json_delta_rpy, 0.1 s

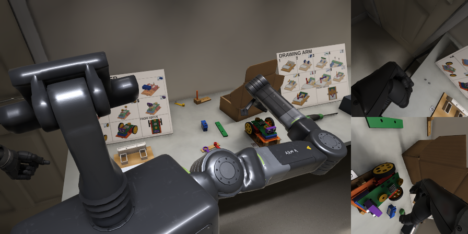R 273 -759 109, -43 -64 -64, 90 -25 -35, 48, tips 15 3 125, 15 90 126, 7 43 74, -10 40 66, -22 39 59. L 510 116 118, -3 -80 -60, -61 -47 64, 0, tips 21 -44 80, 17 -48 125, 6 -43 74, -10 -40 66, -22 -39 60. Base. Camera -194 13 667, 70 -42 -57, -54 -84 -4

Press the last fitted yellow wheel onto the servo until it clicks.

{"right": {"grip": 0.51}}
